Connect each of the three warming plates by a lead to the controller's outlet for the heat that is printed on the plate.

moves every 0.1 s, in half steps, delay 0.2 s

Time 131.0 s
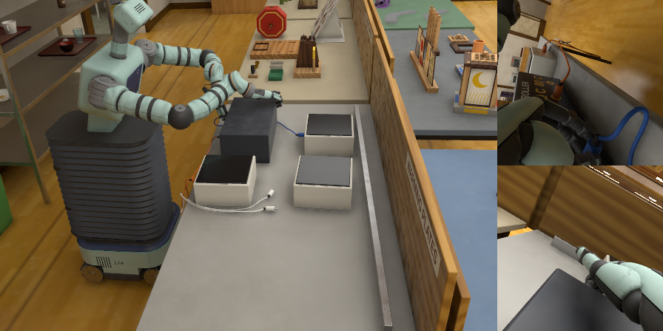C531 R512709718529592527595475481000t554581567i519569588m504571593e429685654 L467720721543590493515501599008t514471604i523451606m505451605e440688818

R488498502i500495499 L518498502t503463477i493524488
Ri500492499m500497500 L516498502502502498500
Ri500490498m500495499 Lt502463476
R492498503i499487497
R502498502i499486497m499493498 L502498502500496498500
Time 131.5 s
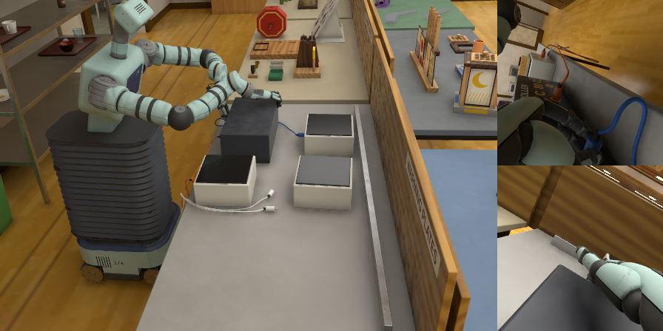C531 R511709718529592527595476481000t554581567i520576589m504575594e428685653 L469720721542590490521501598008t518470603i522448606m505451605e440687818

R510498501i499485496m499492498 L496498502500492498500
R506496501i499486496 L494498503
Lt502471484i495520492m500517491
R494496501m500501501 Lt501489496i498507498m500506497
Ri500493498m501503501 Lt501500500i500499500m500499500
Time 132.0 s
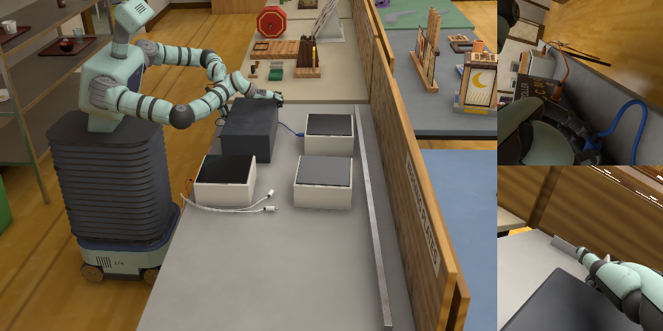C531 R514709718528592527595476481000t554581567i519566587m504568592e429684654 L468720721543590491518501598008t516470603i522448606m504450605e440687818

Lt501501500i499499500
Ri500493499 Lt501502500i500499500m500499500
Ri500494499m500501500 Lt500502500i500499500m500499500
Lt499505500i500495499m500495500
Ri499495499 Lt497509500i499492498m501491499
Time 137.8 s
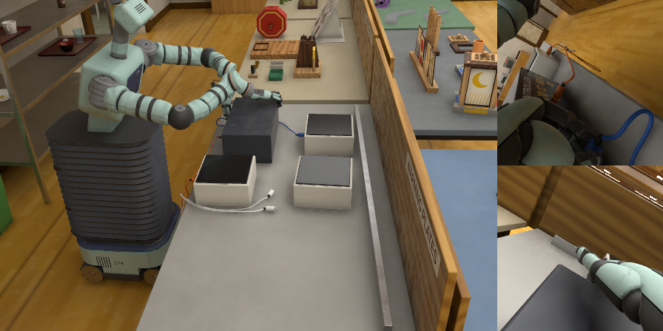C531 R511709718528592527595476481000t554581567i520576589m504575594e429684653 L470720720521598492517504599008t516471603i521450606m505451605e442685815

Ri499490497m500498500 L492500503t504467482i495521490m499517491
Rm501502501 Lt502488496i499508498m500506498
Ri499495499m501503501 Lt501500500i500499500m499500500
Rm500503500 Lt501501500i499498500m499499500
Ri500497499m500502500 Lt500501499i499498499m499499499
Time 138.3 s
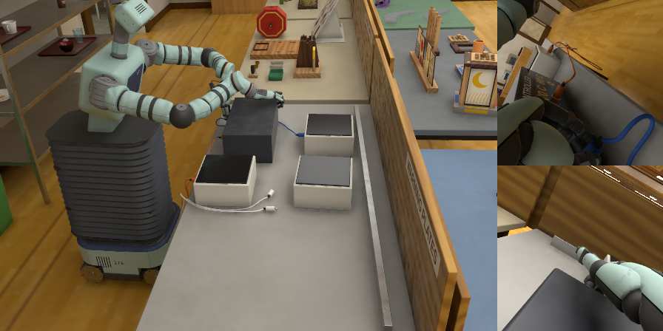C531 R514710718528592527595476481000t554581567i520564587m504568593e429684654 L469720721521597493514504599009t514472604i522450606m506450605e442685815

R494496501i500497499 Lt500502499i499499499m500499499
Ri500498499 Lt500505500i499495499m500496499
Ri500498500 Lt499509501i499490499m500490500
Ri499499500 Lt499507501i499492499m501490500
Lt499504501i500497500m501495501
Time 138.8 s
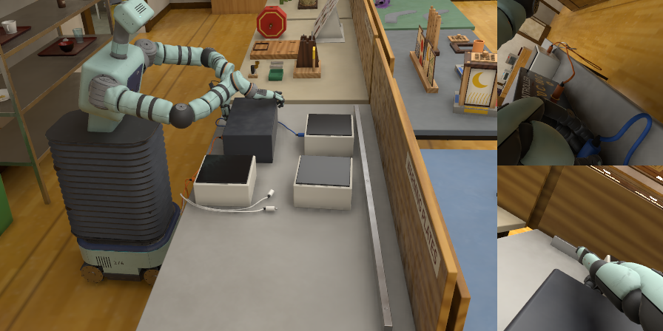C531 R514709718529592527595476481000t554581567i519564587m504571593e429684654 L468721721521597493514504599017t514475603i520445606m505446605e442685816

Ri499500500 L498494498i500501500m501500500
L496482499m500502500
Ri500501500 L496470501
L497462504
Ri501501500 L495460509502500500500m500501500
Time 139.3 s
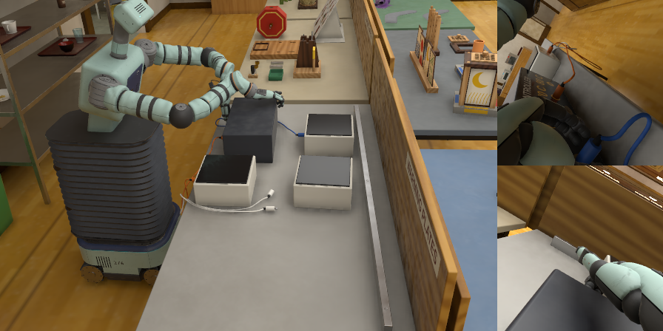C531 R514709718529592527595476481000t554581567i519565588m504571593e429684654 L468719721521598493514504599030t513481605i520439605m506439605e442684816

L498464512
Ri501501500 L500468514
L497480508
hold
L498496500
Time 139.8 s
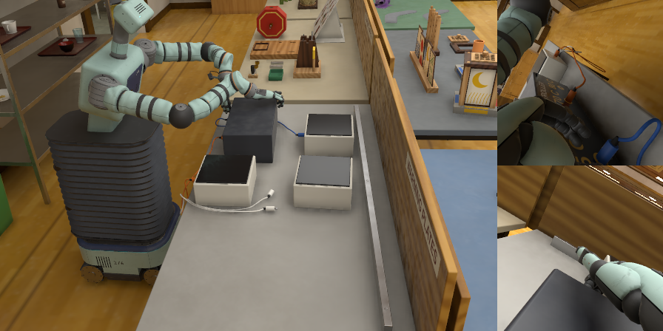C531 R513709718529592527595476481000t554581567i520567588m504571593e429684654 L468710724521598494514503599029t513481605i520439605m505440605e442678818

hold
R498496500 L498494500
R502492500 L499480504498498496500
R506486499 L498462512495494493500
R504470499 L499446522493492489500
R500454498 L502438534492492487500
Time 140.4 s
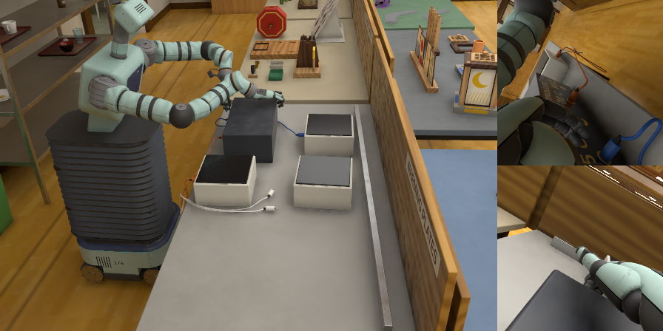C531 R514709718529592527595476481000t554581567i520567588m504571593e429684655 L468708725522597493513504599029t513481605i520439605m505440605e442677819

R493450493498500498500 L507442552492490485500
R482452482496500497500 L509450567492490483500
R463460460491498495500 L510456575492490483500
R446466438485496492500e477488428 L512458577492488483500
R436470425483496490500 L512458575494488483500
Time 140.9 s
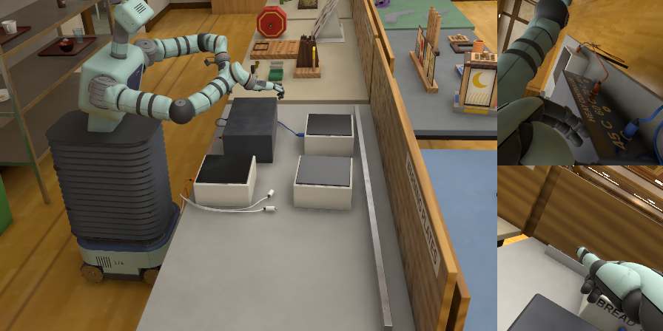C531 R513699716530592525595474482000t554581567i520567588m504571593e430679653 L470693737536593488505510599029t513481605i520440605m505440605e436670832

R432472422483496490500 L512458575494490483500
R432472424483496490500 L509458571494490485500
R432472424480496488500 L508460565496492486500
R432472422480496488500 L509466553499494492500
R434472422483496490500e437472429 L507472537499496496500
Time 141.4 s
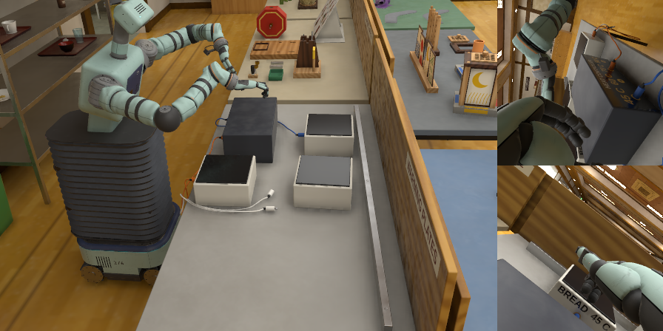C531 R497691697539591513592462490000t554581567i520567588m504571593e420676631 L474682758552585486497518598029t513481605i520440605m505440605e420664849

R434474424483496490500e429468432 L503482520
R434474424483496490500e422468437
R436474425483496490500e414464442
R436474427483498490500 L498498498
R436472425485498490500
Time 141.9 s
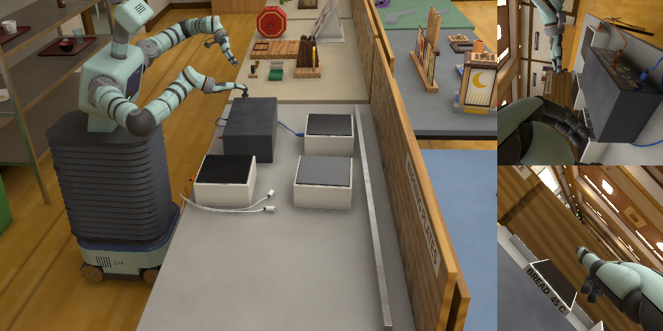C531 R480684675549587499587451501000t554581567i520567588m504571593e400668611 L476676767556582487495519598029t513481605i520440605m505440605e413660854

R436474427487498492500
R446476438491498495500
R458482455
R477490477
R493494493
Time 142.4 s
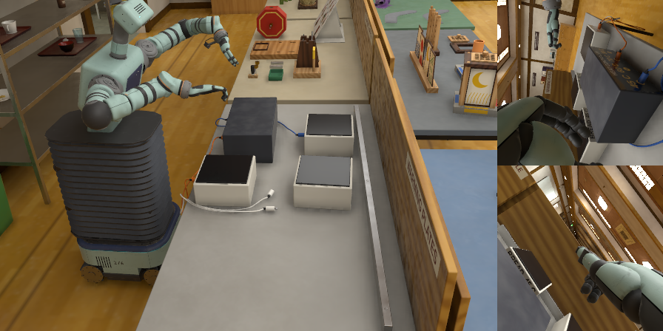C531 R464677656557582490582444510000t554581567i520567588m504571593e371653601 L476676766556582487495519598029t513481605i520440605m505440605e413660854

hold
hold
hold
B502496500
R498498500 B505490500
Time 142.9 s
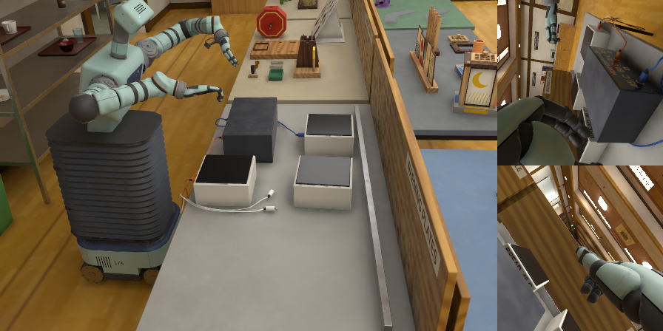C531 R461676653556582489583445510000t554581567i520567588m504571593e365649601 L476676767556582487495518598029t513481605i520440605m505440605e413660854

B508482500
B511475500
B515468500
B518461500
B520456501
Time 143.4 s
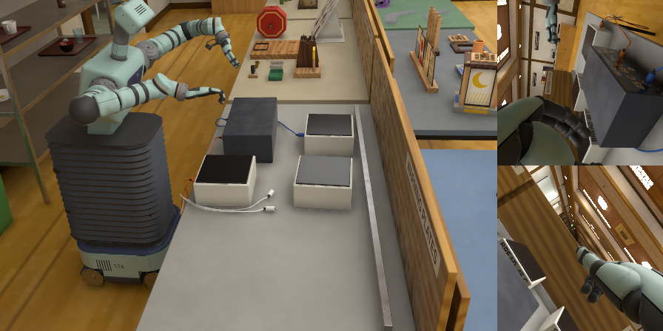C531 R463676646556582489583445510000t554581567i520567588m504571593e367649593 L479676759556582487495519598029t513481605i520440605m505440605e416660846

R498498496 B522451501
B524447500
B526443500
B527440500
B528438500
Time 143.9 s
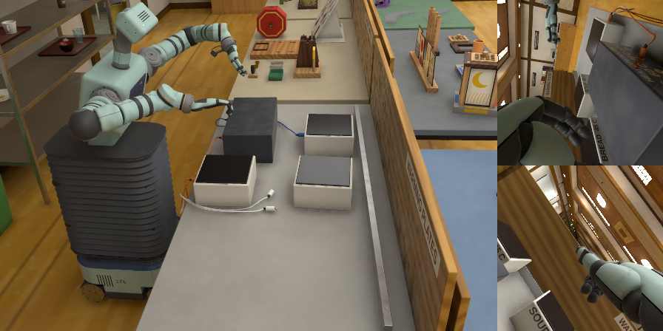C531 R472676619556582489583445510000t554581567i520567588m504571593e376649567 L487676733556582487495519598029t513481605i520440605m505440605e423660820

B529437500
B529437501
B528438501
B528440500
B527442500
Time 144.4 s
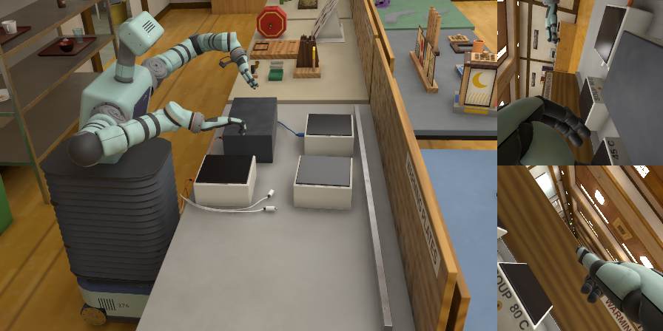C531 R483676583556582490583445510000t554581567i520567588m504571593e387649531 L498676697556582487495518598029t513481605i520440605m505440605e434660784

B525445500
B523449500
B521454500
B518460500
B515466500
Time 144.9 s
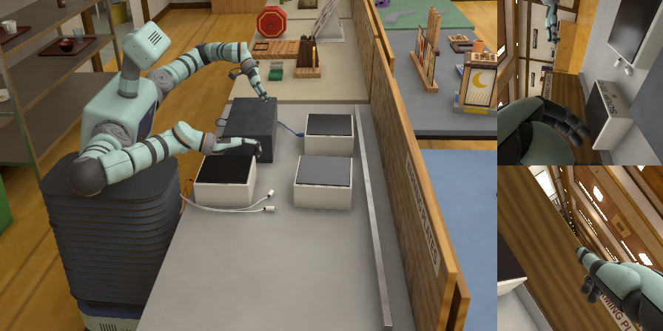C531 R494676550556582490583445510000t554581567i520567588m504571593e398649498 L509676663556582488495518598029t513481605i520440605m505440605e445660751

B513473500
B510480501
B506487500
B502494500
hold
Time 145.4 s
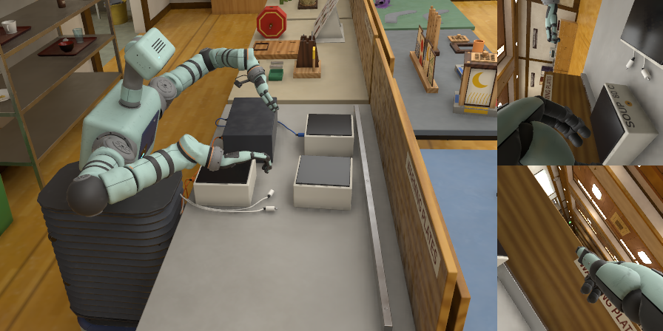C531 R499676531556582490583445510000t554581567i520567588m504571593e404649479 L514676645556582488495518598029t513481605i520440605m505440605e450660733

hold
hold
hold
hold
hold
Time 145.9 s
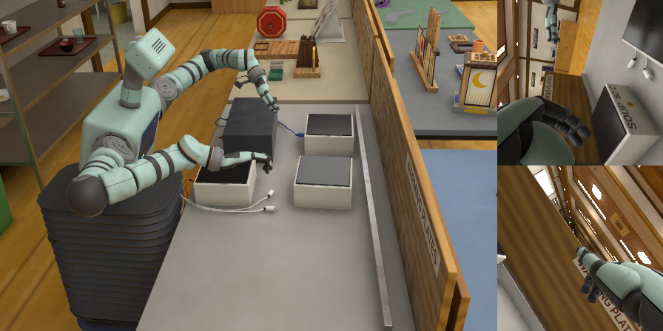C531 R500676531556582490583445511000t554581567i520567588m504571593e404649478 L514676644556582487495519598029t513481605i520440605m505440605e451660731

hold
L495502491500494502500i500501500
L495512474501486506500
L492524455501476512500
L490532437500466514500
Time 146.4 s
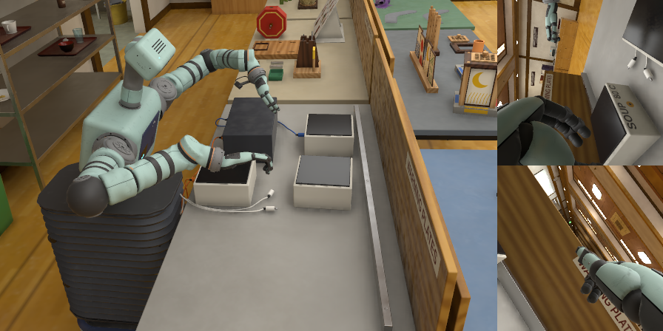C531 R500676530556582490583445511000t554581567i520567588m504571593e404649478 L514677643555582489493518598029t513481605i520440605m505440605e452660731

L489536427496460515500
L487538423492458517500
L485536427490460517500
L488534431490460515500
L488534433492460515500
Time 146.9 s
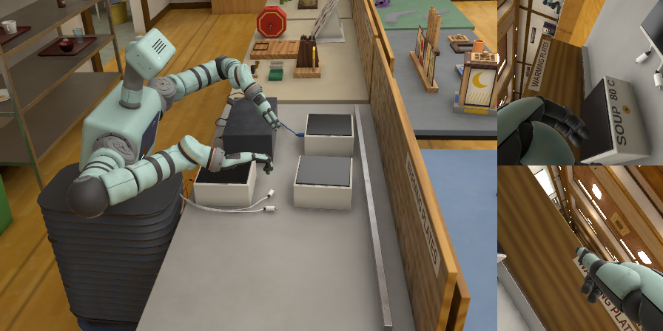C531 R500676530556582490583445510000t554581567i520567588m504571593e404649478 L512687626545589503460517590029t513481605i520440605m505440605e468664717

L488534435494460519500
L491532439496462521500
L491530441498462520500
L491530443500460520500
L491528445500462520500
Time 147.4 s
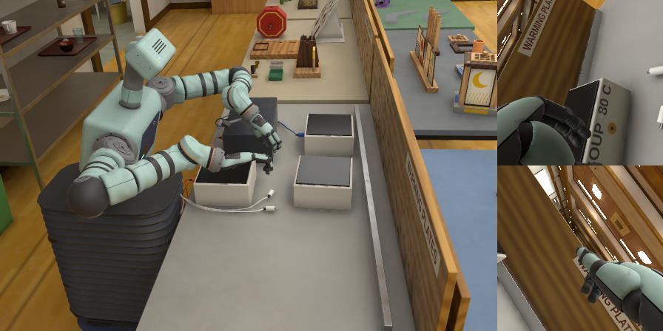C531 R500676530556582490583445510000t554581567i520567588m504571593e404649478 L509697608526596511427512568029t513481605i520440605m505440605e482667693

L492528451502470520500
L493528461502476516500
L495526474501484510500
L496526486500492504500
L498520496
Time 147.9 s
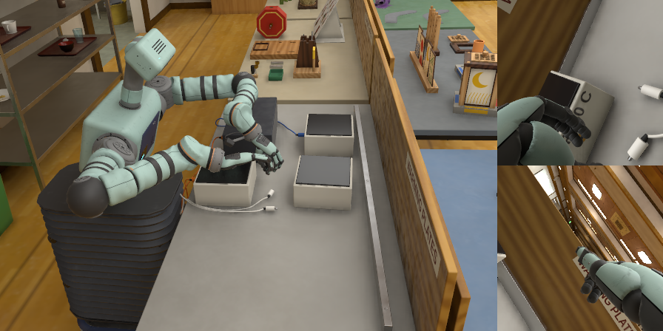C531 R500676530556582490583445510000t554581567i520567588m504571593e404649478 L507706594503598518409495541029t513481605i520440605m505440605e487664671

L498512500498500500500
hold
L498500502
L498498502500500500500
hold
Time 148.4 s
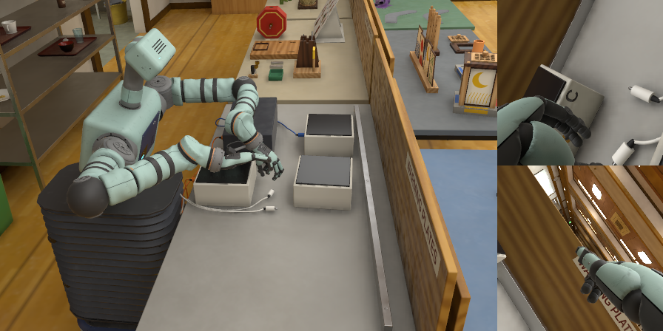C531 R500676530556582490583445510000t554581567i520567588m504571593e404649478 L506712591500598519408493538029t513481605i520440605m505440605e487667668

L498498502
L498510500
L498524498
L498540498
L498552498500498500500
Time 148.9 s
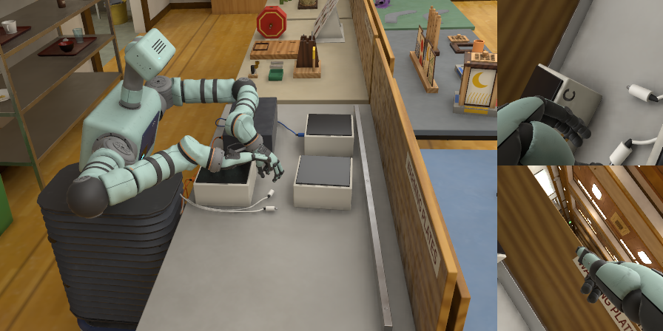C531 R500676530556582490583445510000t554581567i520567588m504571593e404649478 L506714591500598519408493538029t513481605i520440605m505440605e487668667

L500548498
L498536500
L498524502
L498516502
L498508502
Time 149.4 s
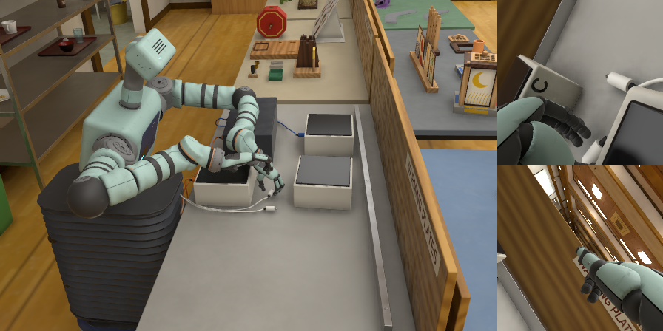C531 R500676530556582490583445510000t554581567i520567588m504571593e404649478 L506726590500598519407493537029t513481605i520440605m505440605e486676666

L498504502
hold
hold
Lt499497500i500502500m500502500
Lt499495500i500504500m500505500
Lt500495500i500504500
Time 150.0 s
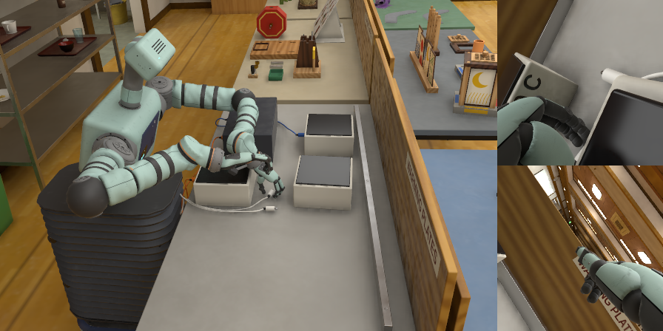C531 R500676530556582490583445510000t554581567i520567588m504571593e404649478 L507728590500598519407493537028t513481605i520441605m505440605e486678666

Lt500495500i500504500m500505500
Lt500495500i500504500m500505500
Lt500495500i500504500m500505500
Lt500495500i500505500m500505500
Lt500500499i500505500m500499500
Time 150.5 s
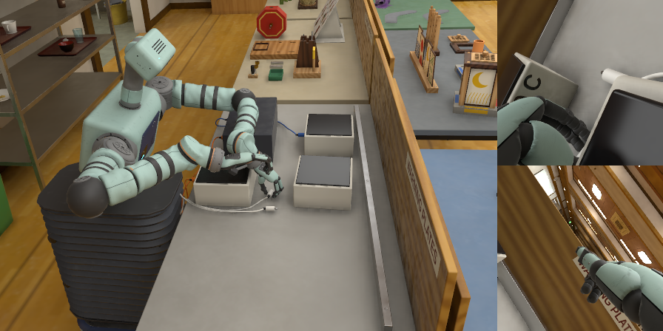C531 R500676530556582490583445510000t554581567i520567588m504571593e404649478 L507728590500598519407493537015t513474605i520446605m505447605e486678666

Lt500498500i500501500m500501500
Lt501488497i500503499m500505498
Lt502479493i499508497m499510496
Lt503473488i498512495m499513494
L496498502
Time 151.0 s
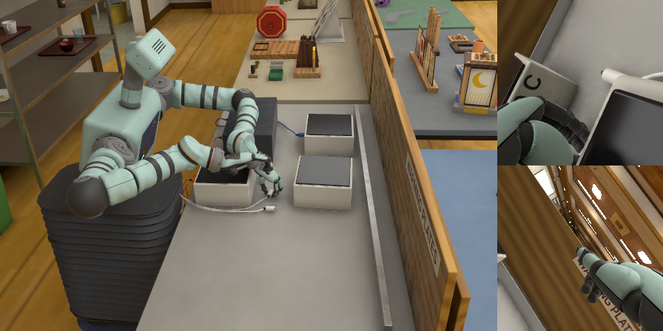C531 R500676530556582490583445510000t554581567i520567588m504571593e404649478 L507728590500598519407493537012t513472605i520448605m506448605e486678666

L498488502m499513494
L498474502i498513496
L498460502i498513495
L498452502
L498458502
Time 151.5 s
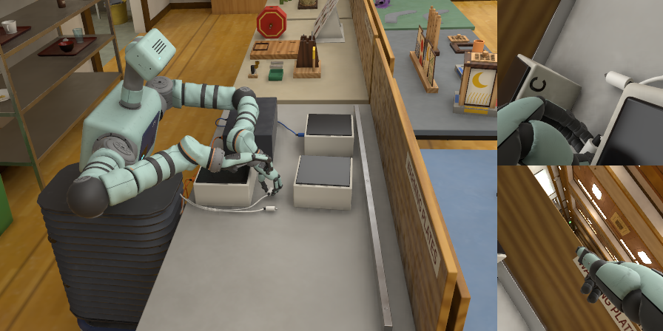C531 R500676530556582490583445510000t554581567i520567588m504571593e404649478 L506725590500598519407493537010t513471604i519448605m505449605e486676666

L498468502
L498480502
hold
hold
hold
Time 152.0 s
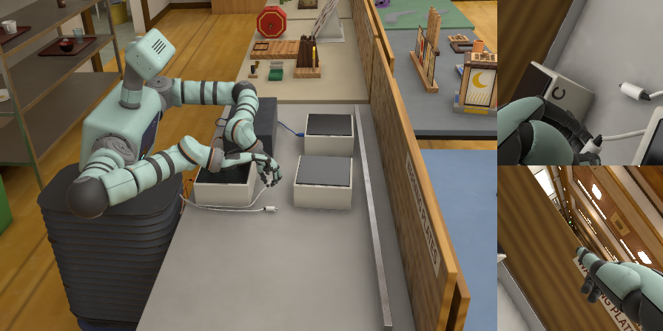C531 R500676530556582490583445510000t554581567i520567588m504571593e404649478 L506717590500598519407493537010t514471604i519448605m505449605e487671666

Le500494500
Le502464498
Le500440496
Le497434492
Lt501475489i499513495e495444491
hold
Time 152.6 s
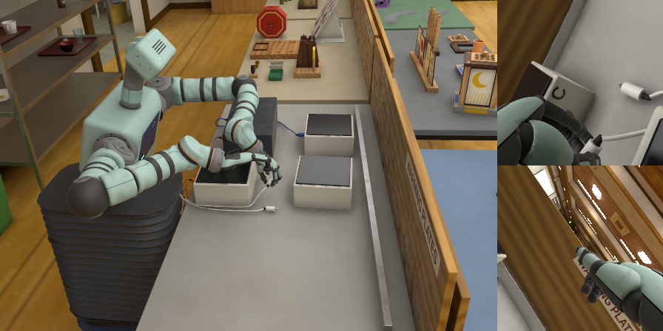C531 R500676530556582490583445510000t554581567i520567588m504571593e404649478 L506718590500598519407493537010t514471604i519448605m505449605e487663666

hold
hold
hold
hold
R507500511502500502500 L501490506498508500500
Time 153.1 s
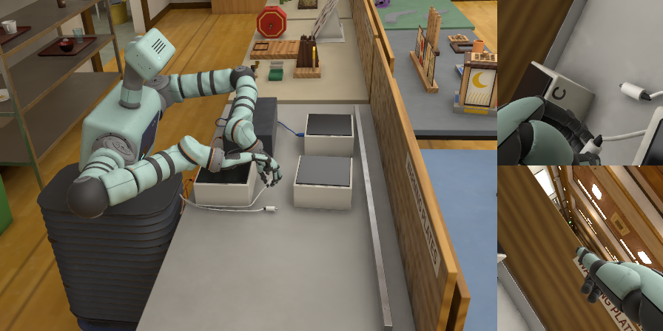C531 R500676530556582490583445510000t554581567i520567588m504571593e404649478 L506717590500598519407493537010t513471604i520449605m505449605e486656665

R521504522504502503500 L503484508498520500500
R543510537507504505500 L508478513498534498500
R561516553511506509500 L512470517496546498500
R566518562513506508500 L515468520496550500500
R566518562511504509500 L515468524496552498500
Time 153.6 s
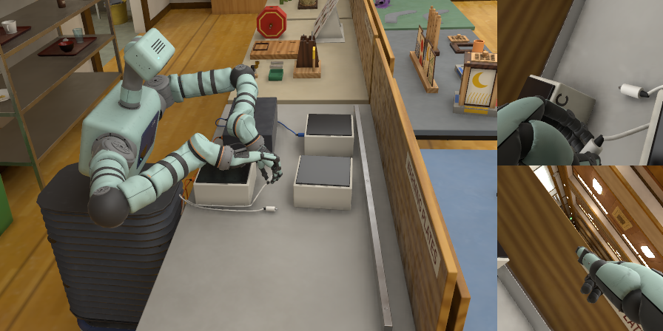C531 R507679536553584493585447506000t554581567i520567588m504571593e414656478 L507714592504598517416494554010t514471605i520449605m505449605e486657670

R566518562513504508500 L515470526496554499500
R568520564515506506500 L518474528496554500500t499475489
R570522562513506506500 L517474526496554502500
R570520560513506508500e570522564 L517474524496554500500
R570518560515506506500 L515484520494552501500
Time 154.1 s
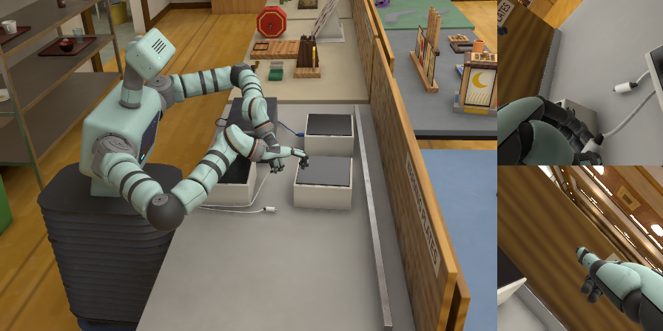C531 R526685553545589502589455495000t554581567i520567588m504571593e442671491 L512708597511599510453496588010t515471605i520448605m505450605e484660685

R570518562515506506500 L510496517494552501500
R572520564515506506500 L505512509496554502500t496476489i498515494m500510495
R572522564515506506500 L501526506498554502500
R572520560517506506500 L498534504496546502500
R567518556515506506500 L498536502496538502500
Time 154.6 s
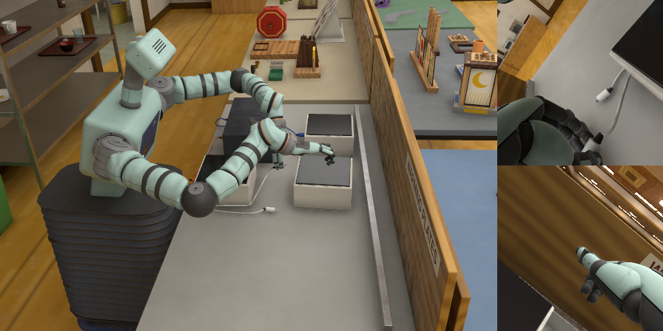C531 R546692570537592512592465485000t554581567i520567588m504571593e460676510 L515708600512599501501499600009t515471605i520448605m505450605e483667690

R568520558515506504500 L498528502498524500500
R567520556514506502500 L498518502500512500500
R558518547510506503500
R545518537508504501500 L496500500
R527524521
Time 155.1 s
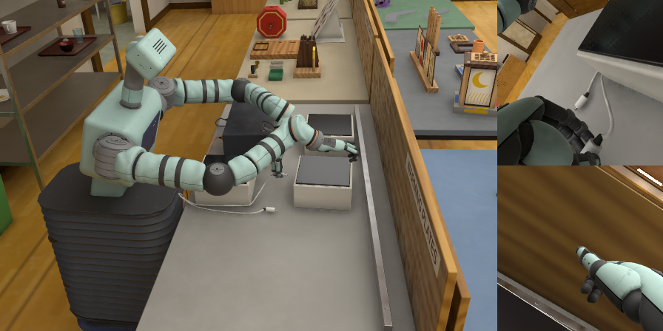C531 R565699587531592522594474476000t554581567i520567588m504571593e470677535 L515716601511599496525501597010t513471604i521448605m506449605e483676688

R511528507
R504522500
R500512498
R496504497
hold
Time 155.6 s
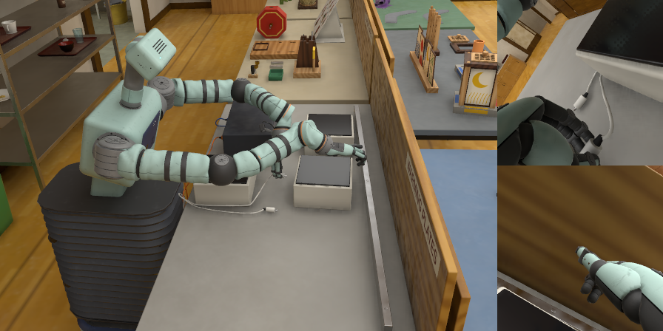C531 R571706592531592524593475474000t554581567i520567588m504571593e472677547 L515716601511599496525501597010t513471604i521448605m506449605e483676688

hold
L498496500
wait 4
R494496499
hold
hold
hold
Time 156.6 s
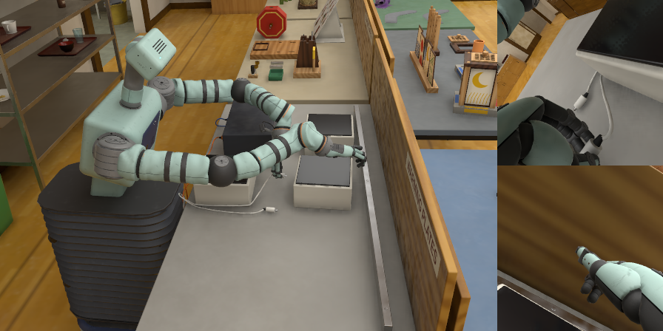C531 R571706591531592524593475474000t554581567i520567588m504571593e471678546 L515716601511599496525501597010t513471604i521448605m506449605e483676688

R496506500 L504500498t501472487i497516494m498514494
R496516500500498500500 L509504495500500498500t502471486m498515493
R496526498 L515508494502500496500
R496530498502498502500 L519510492501500494500i496516493
R496528498 L517510494
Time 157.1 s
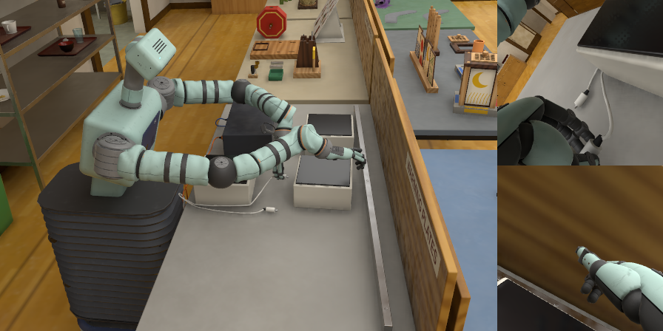C531 R571709591531592524593475475000t554581567i520567588m504571593e471679547 L517717600512599496525501597009t513471604i521448605m505449605e483677686

R494522501500498500500e500506504 L514506496i497517493
R492516501e500504502 L510500497500498498500
R494508499 L508498499
L508496499
R496498500 L508496499
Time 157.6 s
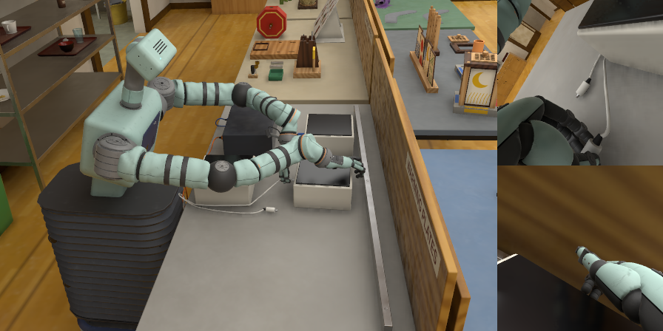C531 R570717591530592525594476476000t554581567i520567588m504571593e471682546 L522720598514599497524500597009t514471604i520448605m504450605e484678683

L506496501
L504496503
L504496503t499472486i497518492
hold
hold
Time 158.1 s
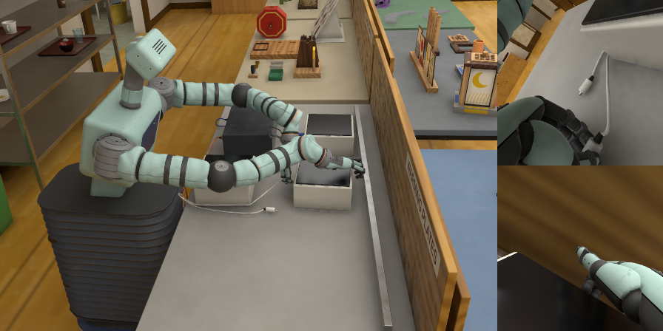C531 R570717591530592525594476476000t554581567i520567588m504571593e471682546 L523720597514599497524500597009t515470604i520447606m504450605e484678682

hold
Lt498473487i498519492
hold
R498498502
hold
hold
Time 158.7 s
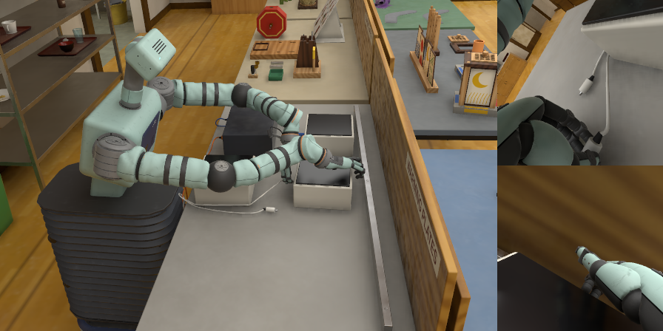C531 R570717591530592525594476476000t554581567i520567588m504571593e471682546 L523720597514599497524500597009t514470604i520447605m504450605e485678681

Lt497473487
hold
R492498501 L503498506500508498500t500463477i496525488m499520489
R486498502 L505500509499520494500t501460473i496526486m499522487
R484498502 L507500509499522494500i496527486
R486498502 L513498506500518498500m497521487
R488498503i499500500 L519498504500514500500
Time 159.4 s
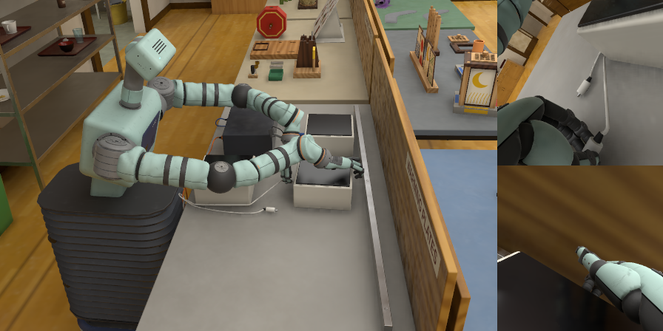C531 R569717592530592525594476476000t554581567i520567588m504571593e471683545 L523720598516599495531500595008t514469604i520447605m506450605e484679681

R488498503i499498500 L521498504502514498500
R488498503 L521498504502512498500t504461471i497526488m497523486
R490498503i499494499 L521500504500508498500
Ri499493499m500498500 L517500506
Ri499491499m500497500 L513500506502502504500
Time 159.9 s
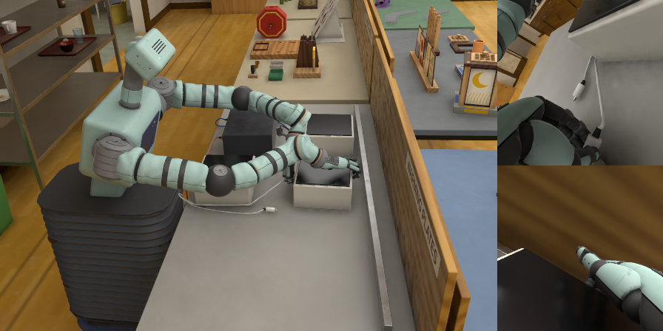C531 R567717592529592526594477475000t554581567i520573589m504572594e470684543 L526720598516598492544500590007t518466603i519444606m506449606e485680676

R497498504i499489498m500496499 L507500505504498503500t499465474
R508498501m500495499 L497500506504492503500e502492500
R512498501i499488497m500495499 L491498507502492504500
Ri500491497
R498496500i500494498m500501500 L495498507502498502500t499479489i500515495m499513494
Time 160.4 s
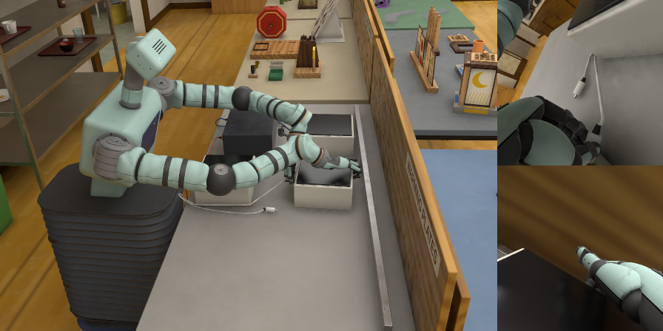C531 R568717591529592526594477476000t554581567i519570589m504571593e471683544 L527720598517598492544500590006t521464602i518444606m506449606e485679677

Ri500496499 L497498504t501500500i501500500m500501500
Ri500498500 Lt501501500i500499500m500499500
Ri500499500 Li499499500m500499500
Ri500500501 Lt500501499i499499499m500499499
Ri500501500 Lt500502500i499499500m500498500
